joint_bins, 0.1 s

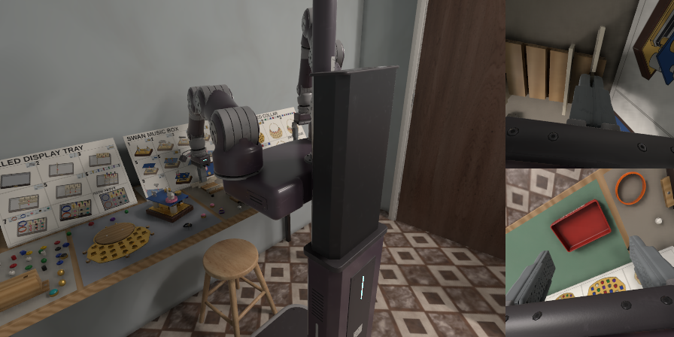R joints 35 12 21 121 0 25 -18, 306 -363 176, 1 -1 -100, 30 95 0, 94. L joints -15 70 9 54 0 47 -75, 577 51 28, -1 0 -100, 100 0 -1, 3. Torso joints 788. Base. Camera -462 536 497, 74 -56 -36, -62 -78 -7

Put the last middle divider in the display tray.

128 128 128 128 128 128 128 255 128 128 128 128 128 128 128 0 128 128 128 128
